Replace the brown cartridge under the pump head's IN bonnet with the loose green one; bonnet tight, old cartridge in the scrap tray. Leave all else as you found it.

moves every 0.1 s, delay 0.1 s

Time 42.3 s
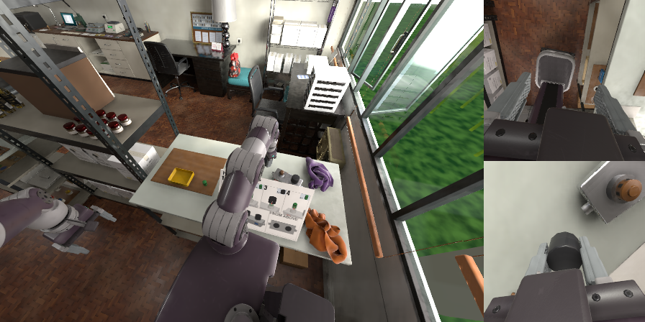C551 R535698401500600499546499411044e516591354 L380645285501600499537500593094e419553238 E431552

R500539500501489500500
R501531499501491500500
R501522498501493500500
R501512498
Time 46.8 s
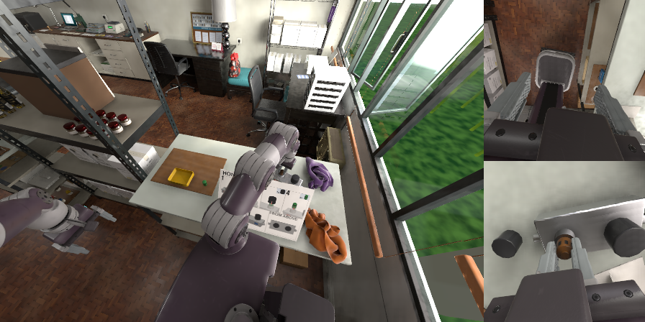C551 R559696387500600500583500444022e529590346 L379644285500600499537500593094e418553238 E431552

R479474506500494500500
R465484510499494500500
R454494514499494500500
R450499516500494501500
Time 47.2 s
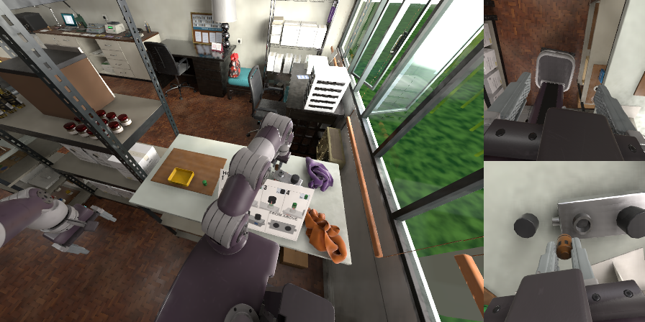C551 R547690391501600500587499451022e524584348 L380644285500600499537500593094e418553238 E431552

R450499516500493501500
R450499515500493501500
R450499514501494501500
R450499515501494500500
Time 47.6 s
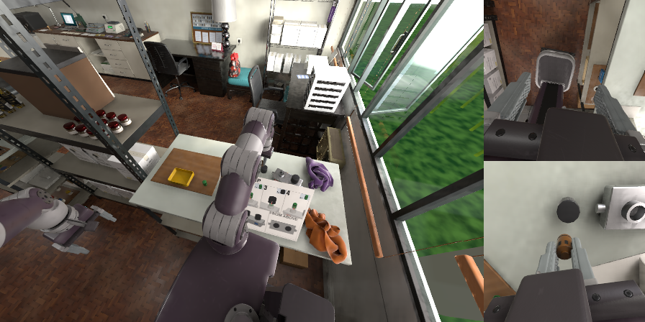C551 R523690398501600500592499461022e508582353 L380645285500600499537500593094e418553238 E431552

R450499516500493500500
R450499516500493501500
R450499515500494501500
R450499513501494501500
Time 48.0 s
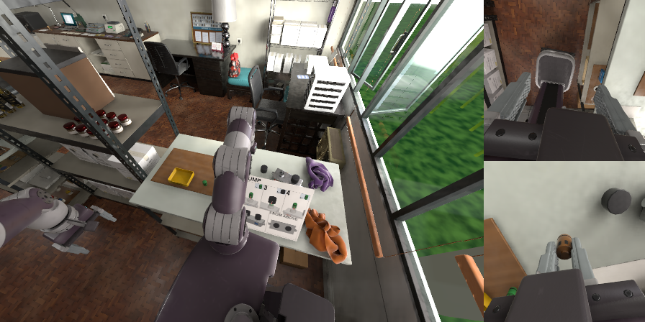C551 R501690406501600500595499470022e495584357 L380645285500600499537500593094e418553238 E431552

R449499510501493501500
R449498506501493501500
R449499501500494500500
R449499496500493500500
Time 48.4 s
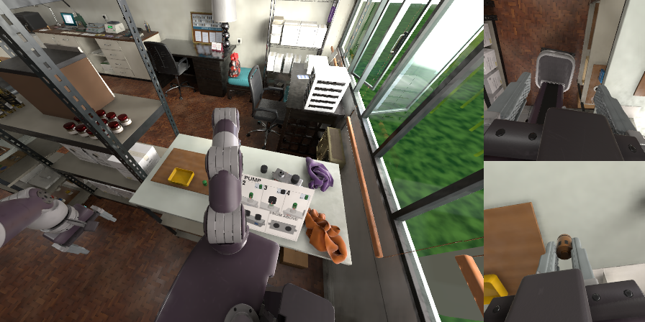C551 R481690409501600500598499479022e485585358 L380645285500600499537500593094e419553238 E431552

R449499491500493501500e470498499 Le501501501
R449499487500493501500
R450499484500493501500
R451499483500493501500
